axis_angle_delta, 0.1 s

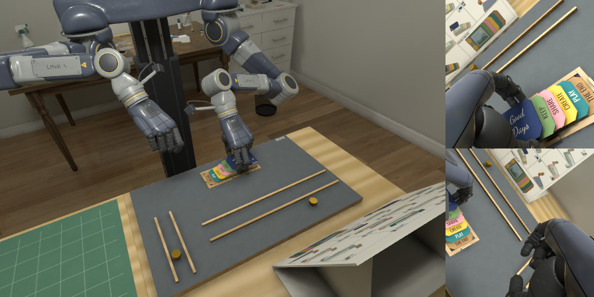R 405 -116 163, 0 0 -100, 91 42 0, 16, tips 17 25 106, 17 69 108, 7 44 74, -10 40 66, -21 39 59. L 417 70 52, -1 3 -100, -100 -1 1, 54, tips 16 -12 125, 24 -81 125, 7 -81 125, -10 -42 56, -22 -42 51. Base. Camera 955 -198 571, -73 31 -61, 44 90 -6

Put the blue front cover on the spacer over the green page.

right position: 0.0 0.0 0.0; gripper: 1.7; thumb: 0.0 0.0 0.0; index: 0.0 0.0 0.0; middle: 0.0 0.0 0.0; ring: 0.0 0.0 0.0; little: 0.0 0.0 0.0
left position: 0.0 0.0 -0.1; gripper: 5.5; thumb: 0.0 0.1 0.0; index: 0.0 -0.2 0.0; middle: 0.0 -0.1 0.0; ring: 0.0 0.0 0.0; little: 0.0 0.0 0.0
base: 0.0 0.0 0.0
